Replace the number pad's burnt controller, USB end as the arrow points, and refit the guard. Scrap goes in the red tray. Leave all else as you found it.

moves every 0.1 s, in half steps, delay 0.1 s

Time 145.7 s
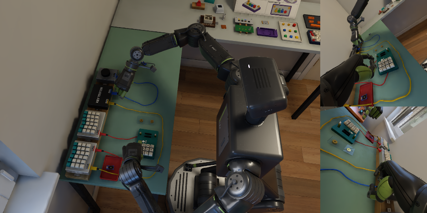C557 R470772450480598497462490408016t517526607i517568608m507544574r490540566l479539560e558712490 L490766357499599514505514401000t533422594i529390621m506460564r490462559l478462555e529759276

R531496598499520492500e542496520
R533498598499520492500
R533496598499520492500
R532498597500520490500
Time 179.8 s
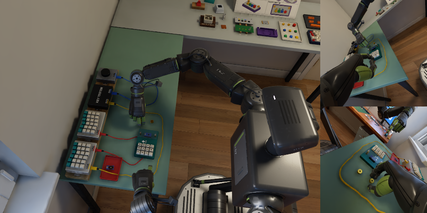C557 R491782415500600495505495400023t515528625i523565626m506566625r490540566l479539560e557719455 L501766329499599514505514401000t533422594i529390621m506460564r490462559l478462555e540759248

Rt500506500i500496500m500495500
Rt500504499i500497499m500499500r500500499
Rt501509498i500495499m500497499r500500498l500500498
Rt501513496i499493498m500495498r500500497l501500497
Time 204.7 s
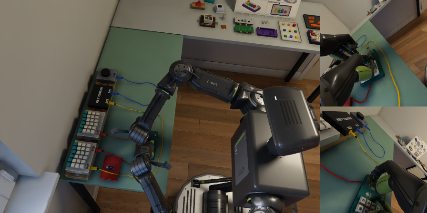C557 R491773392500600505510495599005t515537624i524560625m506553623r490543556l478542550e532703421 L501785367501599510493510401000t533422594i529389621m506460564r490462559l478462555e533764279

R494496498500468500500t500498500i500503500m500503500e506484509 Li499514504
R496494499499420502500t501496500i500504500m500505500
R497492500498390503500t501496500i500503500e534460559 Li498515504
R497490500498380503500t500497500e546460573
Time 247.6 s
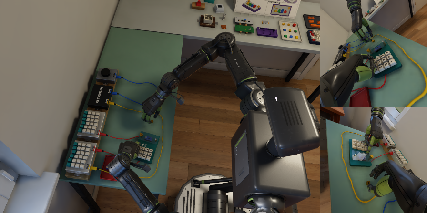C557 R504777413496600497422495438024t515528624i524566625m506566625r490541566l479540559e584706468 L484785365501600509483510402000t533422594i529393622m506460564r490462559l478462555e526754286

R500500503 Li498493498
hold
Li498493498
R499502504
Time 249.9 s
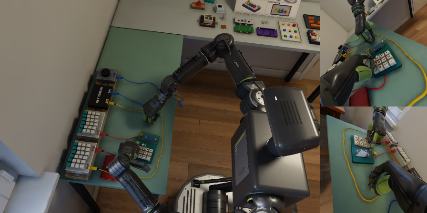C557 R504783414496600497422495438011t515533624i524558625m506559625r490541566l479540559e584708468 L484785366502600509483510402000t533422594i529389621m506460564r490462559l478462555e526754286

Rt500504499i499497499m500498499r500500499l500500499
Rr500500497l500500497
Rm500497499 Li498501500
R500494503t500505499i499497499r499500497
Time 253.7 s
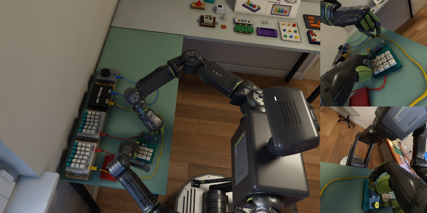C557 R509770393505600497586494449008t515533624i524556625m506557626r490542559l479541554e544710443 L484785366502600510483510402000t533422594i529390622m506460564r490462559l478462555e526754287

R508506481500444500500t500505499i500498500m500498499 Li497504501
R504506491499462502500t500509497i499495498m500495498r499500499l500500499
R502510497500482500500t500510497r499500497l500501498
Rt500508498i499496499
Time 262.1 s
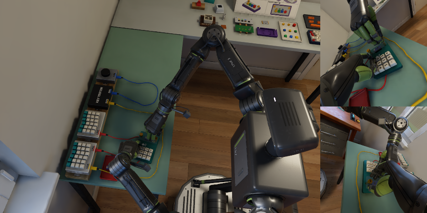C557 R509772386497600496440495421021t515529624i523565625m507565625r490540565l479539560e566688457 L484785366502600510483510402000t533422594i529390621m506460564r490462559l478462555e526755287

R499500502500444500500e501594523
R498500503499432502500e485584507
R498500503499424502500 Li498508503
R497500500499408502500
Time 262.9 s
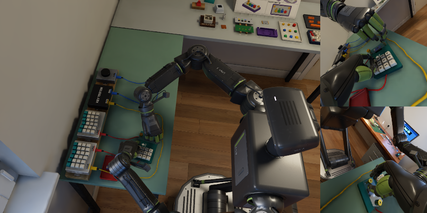C557 R508772386502600495549495413021t515529624i523565625m507565625r490540566l479539560e551711450 L484785366502600510483510402000t533422594i529390622m506460564r490462559l478462555e526755287

R500506500499380502500e430488406
R500506500500380503500
R499504502502392504500e461492430
R499502504503436502500
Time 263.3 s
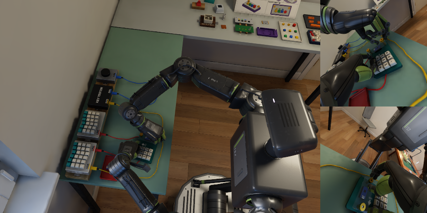C557 R508774385506600498600494493021t515529624i523565625m507565625r490540566l479539560e535711428 L484785366502600510483510402000t533422594i529389621m506460564r490462559l478462555e526756287

R501500506502478501500 Li497509503
hold
R499500504
Li498509504
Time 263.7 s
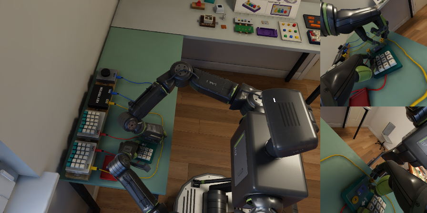C557 R508774385505600500599495512021t515529624i523565625m507565625r490540566l479539560e534710427 L484785366502600510483510402000t533422594i529390621m506460564r490462559l478462555e526755287

hold
R502500504t500504500i500497500m500496500
hold
Rm500495500 Li498508503
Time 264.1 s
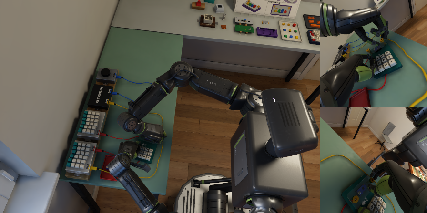C557 R508774385505600500599495511018t515531624i523564625m507563625r490540566l479539560e534710427 L484785366502600510483510402000t533422594i529390622m506460564r490462559l478462555e526755287

Rt499503500i500497500
Rt499503500i500497501m499500500
Rm500501500 Li498507502
Ri500501500m500498499
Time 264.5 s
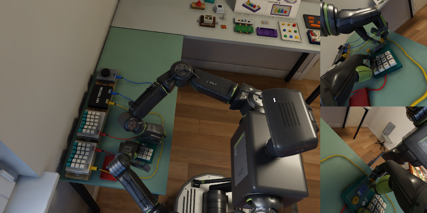C557 R508774385505600500599495511012t515534624i524561625m507561626r490540566l479539560e534710427 L484785366502600510483510402000t533422594i529390622m506460564r490462559l478462555e526755287

Rt501505498i500499498m500495498r500500499l500500498
R500500503500510500500t501506498r500500497l501500497 Li498509503
R499498504500552500500e513500527
R501498506501596498500t501506498i499497500m499494498r500500497l501501497
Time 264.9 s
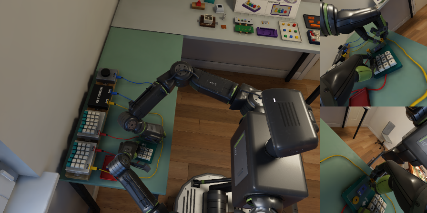C557 R508774385505600500600495508010t515536624i524561624m507561625r490540564l479539558e534710427 L484785366502600510483510402000t533422594i529389621m506460564r490462559l478462555e526755287

R501498506501616498500t501508498i499496500m499493498r500500497e547504578 Le500500507
R501498506501618498500t501509497i499495499m500492497l500500498
R502498504501618498500t501510497i499494498m500492497r500500497l500500498e573494587 Li497509503
R502498504500620500500t500512496i499493498l500500498
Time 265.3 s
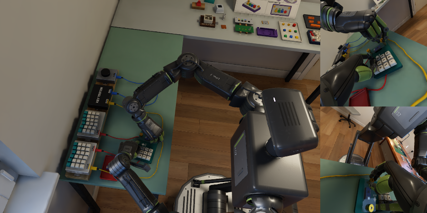C557 R508774386504600497577495436009t516537623i524561625m506560625r490540561l479540555e543711442 L484785366502600510483510402000t533422594i529390621m506460564r490462559l478462555e526755287

R502498504500620500500t500513495m499491496r500501497l500501498e591486580
R500498503500614500500l500501498
R502496501498594499500i498493497l500501498e563470540 Li498509503
R500496500499574502500m500493497r499501498
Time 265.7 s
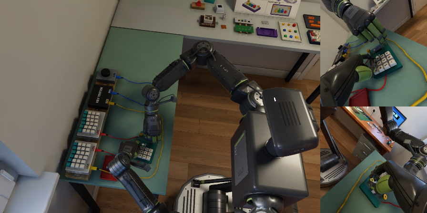C557 R509774386500600496500496400007t516538623i524560625m506558625r491541558l479541553e561708458 L484785366502600510483510402000t533422594i528390621m506460564r490462559l478462555e526755287

R500498500500564500500
R500496500500560500500t499507498i499495499m500496499r499501499l500501499
R500496500498554499500i500496499r500502499e510466500
R501498498498548499500t499508497i500495498m500495498e509490504 L506530499
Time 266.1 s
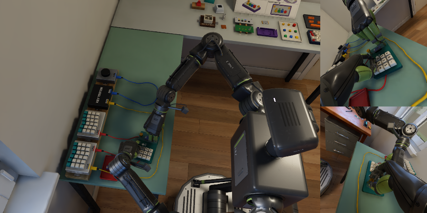C557 R509774386497600496446495416008t516537624i523560625m506558625r490542556l478542551e569698461 L484785366502600510483510402000t533422594i528390621m506460564r490462559l478462555e526755287

R503500500500546497500i499496498e508518506
R503500500501546498500t500510497i499496499m500494497e507536507
R503500500501552498500t501511496
R503500500502562497500t501513496i499495499m500493497
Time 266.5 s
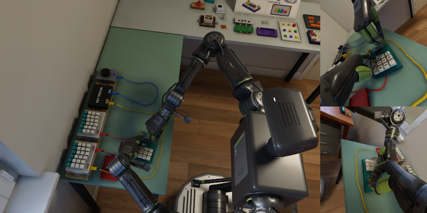C557 R509774386496600497420495440008t514536623i523559625m506559625r490543556l478542551e570704463 L484785366502600510483510402000t533422594i529390621m506460564r490462559l478462555e526755287

R501500498502570497500t501514495i499494498m500491496
R501502498503580500500i499493498
R501502498504598498500e418514446
R498502499504612498500
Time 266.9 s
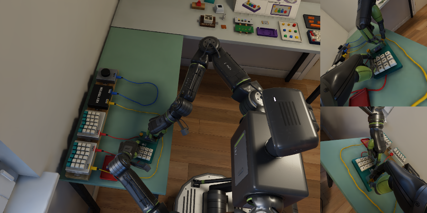C557 R509774386495600498402495482007t514537623i524559625m506559625r490543556l478542551e564708460 L484785366502600510483510402000t533422594i529390621m506460564r490462559l478462555e526755287

R498502499505618496500e392514403 Li499508503
R498502499505620496500e402514396
R498502499505620496500e418486395
R500502500505618496500e435446392
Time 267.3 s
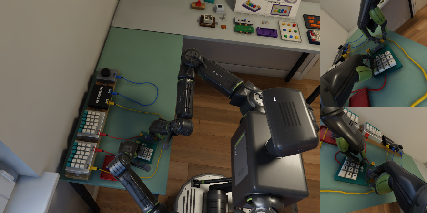C557 R509774385495600502422495563007t514536623i524558625m506558625r490543556l478542551e543710442 L484785366501600510483510402000t533422594i529390621m506460564r490462559l478462555e526755287

R499502502505618496500e453424397
R499500502505606496500e470434412 Li498510504
R499500502502564497500
R500500503e496488482
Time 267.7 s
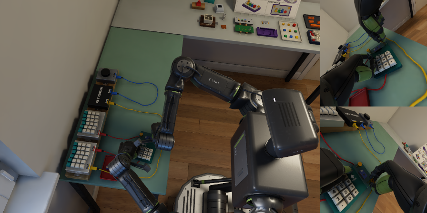C557 R509774385499600505495495600007t514537623i524558625m506558625r490543556l478542551e533698421 L484785366501600510483510402000t533422594i529389621m506460564r490462559l478462555e526755287

hold
hold
R502500501500500500500t501510497i499497499m500494498
R500500503t500502500i500499500m500499500 Li498510503
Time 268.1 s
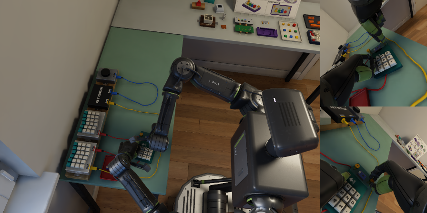C557 R509774385500600505504495600007t514537623i524558625m506558625r490543556l478542551e533696419 L484785366501600510483510402000t533422594i529390622m506460564r490462559l478462555e526755287

Rt500498500i500501500m500501500
Rt500496500i500503500m500503500
Rt500496500i500504500m500504500 Li499509502
Rt500497500
Rm500503500r500499501l500500501 Li498510503
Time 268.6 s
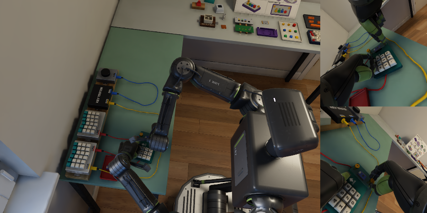C557 R508774385500600505504495600014t514533624i524561625m506561626r490543556l478542551e533696419 L484785366501600510483510402000t533422594i529390621m506460564r490462559l478462555e526755287

Rt501498500i500501500r500498504l500498504
R502498504500486500500i500502500l500499503
R504496505498442499500t501498500r500498506l500499504 Li498511504
R504494505497402500500r500500504
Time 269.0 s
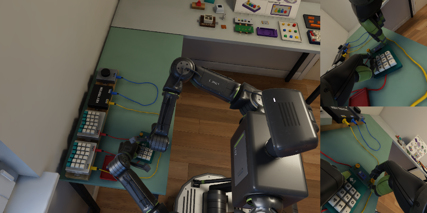C557 R508774385500600505500495600019t515531624i524563625m506564626r490541559l478541554e533696420 L484785366502600510483510402000t533422594i529389621m506460564r490462559l478462555e526755287

R504492505496384502500t500499501r500500504l501498504e538464557
R504494505496382502500r500500503e550462570 Li498512504
R505496503497382500500l501499503e563492594
R503498502497382500500r500500502
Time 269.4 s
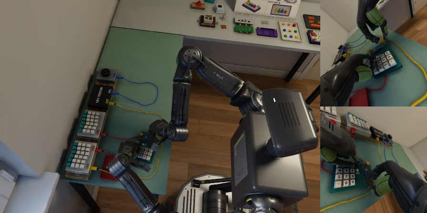C557 R509773385496600503428495569021t515529624i524565625m506564626r490541564l478539558e541689431 L484785366502600510483510402000t533422594i529390621m506460564r490462559l478462555e526755287

R501500506496382502500
R501498506495386504500r500500501
R501496506496394502500e581490558
R498498503494404501500
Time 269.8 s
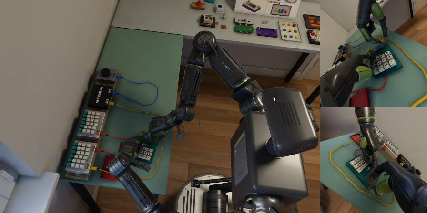C557 R509773386495600500401495489021t515529625i524565625m506564626r490541566l479539559e559691453 L484785367502600510483510402000t533422594i529390621m506460564r490462559l478462555e526755287

R495496504494426501500e523460499
R492496504496452502500
R493496503498466503500
R495498504499470502500
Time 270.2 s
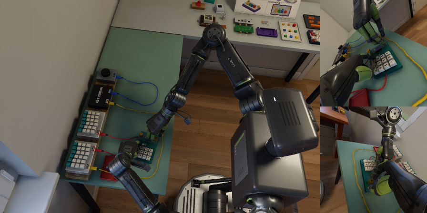C557 R509773386497600496424495435021t515529625i524565625m506565626r490541566l479539559e566684455 L484785367502600510483510402000t533422594i529390621m506460564r490462559l478462555e526755287

R495500504500470503500e503518510
R496500502500470503500
R499500502499468502500
R499500502500462500500e507572527
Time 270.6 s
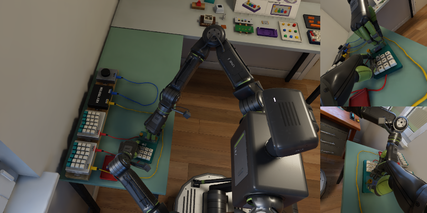C557 R509773386497600496439495421021t515529625i524565625m506565626r490541566l479539559e566688457 L484785367502600510483510402000t533422594i529390621m506460564r490462559l478462555e526755287

R499500502500448500500e499582519
R499500502499436502500e490586510
R499500502499428502500
R496498502499410502500
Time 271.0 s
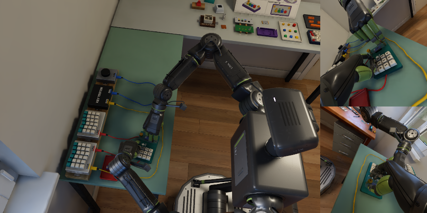C557 R509773386499600495472495404021t515529625i524565625m506565626r490541566l479539559e566704461 L484785367502600510483510402000t533422594i529390621m506460564r490462559l478462555e526755287

R497500498499392502500e424526445
R497500498498384503500
R498500499499382502500e415506420
R498500499499380502500
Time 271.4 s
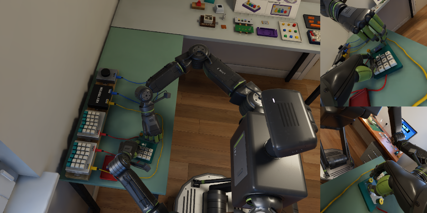C557 R508773386502600495545495411021t515529625i524565625m506565626r490541566l479539559e552712451 L484785366502599510483510402000t533422594i529390621m506460564r490462559l478462555e526756286

R498506499500380503500e427490406
R500510500500382503500
R500504500500386503500t500506500i500496501m500494500e457488425 Li497510504
R502504501502426501500
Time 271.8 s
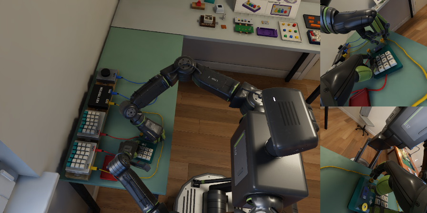C557 R508774386505600497597494479021t515529625i524565625m506565626r490541566l479539559e537711433 L484785367502600510483510402000t533422594i529390621m506460564r490462559l478462555e526755287

R499500502503470502500i500495500 Li497511504
R499500504t500504499m500497499 Li498511504
R498500506502506501500t500501499i500497499m500499499
R498500506502546501500m500498499
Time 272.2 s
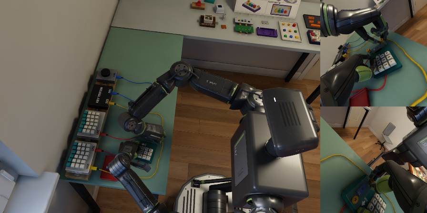C557 R508774385505600500599495512010t515535625i524560626m506560626r490541566l479539559e534710426 L484785366501600510483510402000t533422594i528390622m506460564r490462559l478462555e526755287

R499498504502590501500e530504554 Li498511503e499502504
R501498506501614498500
R501498506501620498500t501506499i499496499m500495498r500500499l500500499e560498585 Le501502506
R501498506501620498500t502513496i498493498m499492497r500500497l500500497
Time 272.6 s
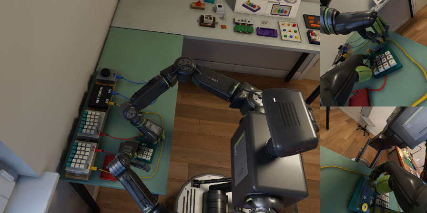C557 R508774386505600498591495458010t515535624i524559625m507560626r490541566l479539559e539711436 L484785366502600510483510402000t533422594i529390621m506460564r490462559l478462555e526755286

R500498503500620500500t502516495i498491497m499490496l501500497e582490588 Le503502507
R500498503500620500500t501513495i498492497m499491496r500500497
R500496503500618500500t500511496m500493497r500500497l501501498e586476566
R502496501498600499500t500508497i499494498m500495497l500500498
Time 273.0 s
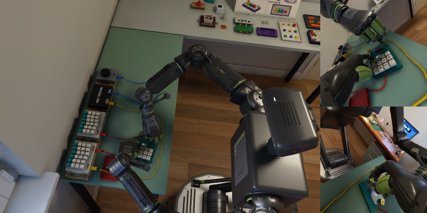C557 R509774386501600496515496401006t516538624i524559625m506558625r490540563l479539556e560708457 L484785367502600510483510402000t533422594i528390621m506460564r490462559l478462555e526755287

R500496500497578500500t500507498m500495498r500500497l500500498
R499498502500568500500t500507498m500495498r500500497l500500498 Li499510503
R500496500500562500500l500501498e519452504
R500496500500556500500i498495499r500501497l500501498e511456498
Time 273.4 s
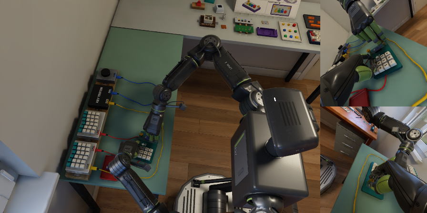C557 R509774386498600495463495407007t515537624i525559625m506558625r490540560l479539554e567704461 L484785367502600510483510402000t533422594i528390621m506460564r490462559l478462555e526755287

R501498498500548500500t499506498i498496499m500496498e509482501
R503498500500546497500t499505499i499497499m500497499l500501499e511514508
R503498500500546497500t500504499m500498499r499501500l500501500e509534509
R503500500501550498500t501503499i500499499m500498499r499501501l500500501
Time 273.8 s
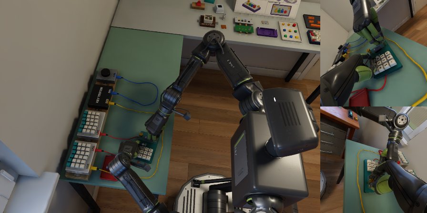C557 R509774386497600496428495431008t514536624i524558625m507559626r490541557l478541552e570702462 L484785367502600510483510402000t533422594i529390621m506460564r490462559l478462555e526755287

R503500500501560498500t501502499r500500503l500499502
R501500498503570500500l501499503
R501500498503578500500t501504499i499497499m500496498r500499503
R500502500502594497500t502509498i499495499m499494498r500500501e426516452
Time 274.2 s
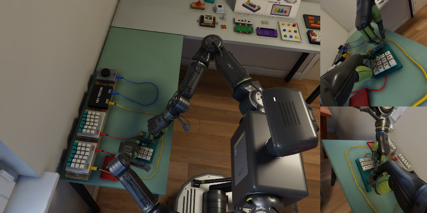C557 R509774386495600498406495465009t514535624i524559625m507560626r490541559l478540554e568706462 L484785367502600510483510402000t533422594i529390621m506460564r490462559l478462555e526755287

R498502499502610497500t502515495i498492498m499491496r500501499l500501499
R498502499505616496500t502516494i498492497r500501497l500501498e393514409
R498502499507618497500t502514496i499494498m500493498
R498502499507620497500t502510497i499496499m500495499r500501497l500501498e412492393 Le501500506
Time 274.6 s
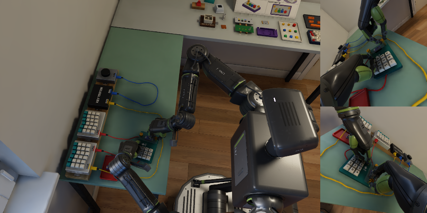C557 R509774385495600501413495550006t514536624i524557625m506558625r490542559l479541553e545711443 L484785367501600510483510402000t533422594i529390621m506460564r490462559l478462555e526756287

R500502500505620496500t502509497m500496499e429450390
R499502502505620496500t502507498i499497499m500497498e448422394
R499500502505612496500t501505498i499498499e466430410 Li499511504
R499500502502572497500t501504499m500498499r500499501l501499501e484458444
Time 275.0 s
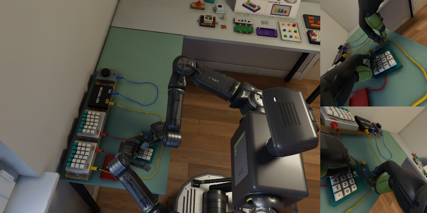C557 R509774385498600504473495596007t514536624i524558625m506558626r490543557l478542552e535702427 L484785367501600510483510402000t533422594i529390621m506460564r490462559l478462555e526755287

R500500503t501503500i500499500m500498500r500499503l501499502
R502500504500504500500t501505499i500497499m500496499 Li498513504
Rt502508498i499496499m500495498r499500501
Rt502506498i499497499m500497498r499500499l500500499
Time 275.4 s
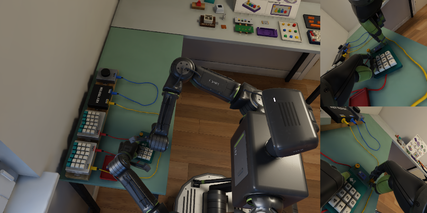C557 R508774385500600505504495600008t514536624i524558625m506559626r490542559l479541553e533696420 L484785366501600510483510402000t533422594i529389621m506460564r490462559l478462555e526755287

Rt501503499i500499500m500498499r500500499l500500499
Rt500501500m500499500l501500500
Rt500499500i500501500m500501500r501500501l500500501
Rt500497500i500503500m500503500r500500501
Rt500495500i500505500m500506500 Li498513504
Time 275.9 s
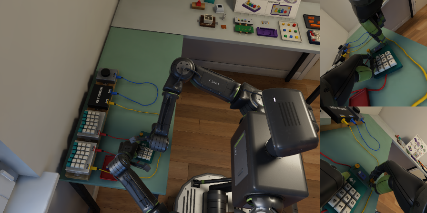C557 R509774385500600505504495600010t514534624i524559625m506559626r491542559l479541553e532696420 L484785367502600510483510402000t533422594i529390621m506460564r490462559l478462555e526755287

Rt500494500i500507500m500506500r500500502l500500502
Rt501494500i500504500m500504500r500500503l500500503
Rm500501500r499501503
R500500503498492499500t501497500r499500502
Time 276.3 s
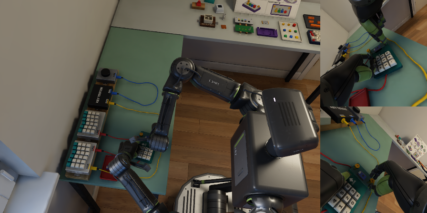C557 R509774385500600505504495600022t515529624i524565625m506566626r490542562l478541556e532696420 L484785367502600510483510402000t533422594i529390621m506460564r490462559l478462555e526755287

R502496504498452499500t500499500r500500502l500500502
R504492505497408500500t500501500e523466533
R505492503496386502500r500500502e536458553
R504494505496382502500r500499501l501499501e547468568
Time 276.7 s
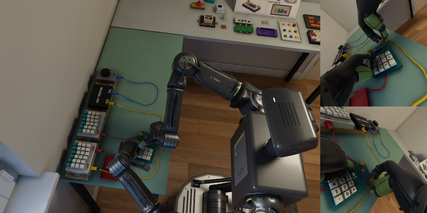C557 R509773385498600504458495591023t515528624i524565625m506565626r490542564l478541558e535693423 L484785367502600510483510402000t533422594i529390621m506460564r490462559l478462555e526755287

R505496503497382500500r500499501e561488593
R503498502497382500500r500499501e577512612
R502498504496382502500l500499501
R501498506495384504500r500499501e600504594
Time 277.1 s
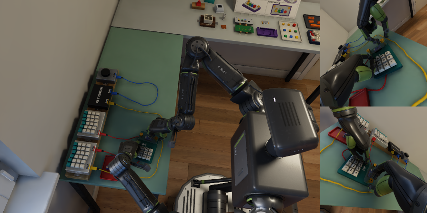C557 R509773386496600501401496514022t515528624i524565625m506565626r490541565l479539559e553691448 L484785367501600510483510402000t533422594i529390621m506460564r490462559l478462555e526755287

R499498504495394504500 Li498513503
R498498503496402502500e555468527
R495496504496420502500e526456499
R492494504496448502500 Li498513504
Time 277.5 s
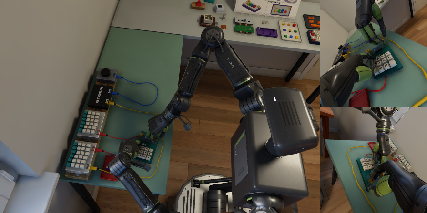C557 R510773386496600498414495449022t515528624i524565625m506565626r490540566l478539560e564688456 L484785367501600510483510402000t533422594i528391621m506460564r490462559l478462555e526755287

R492498504497466500500 Li498514504
R495498504499470502500
R495500504500470503500e501514508 Li498514504
R496500502500470503500
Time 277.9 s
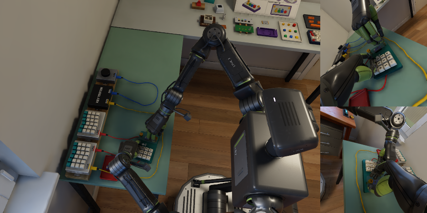C557 R509773386496600496431495427022t515528624i524565625m506565626r490540566l478539560e566684455 L484785367502600510483510402000t533422594i529390621m506460564r490462559l478462555e526755287

R497500500499470502500 Li498514504
R500500500500468500500e510568527
R499500502500454500500e504582522 Li498515505
R498500503499438502500e492586511
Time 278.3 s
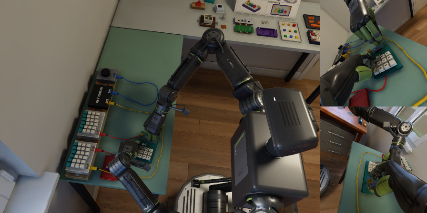C557 R509773386498600496451495413022t515528624i524565625m506565626r490540566l478539560e567694459 L484785367501600510483510402000t533422594i529390621m506460564r490462559l478462555e526755287

R499498502499428502500
R497498500499416502500 Li499513504
R496500499499398502500
R497500498499386502500
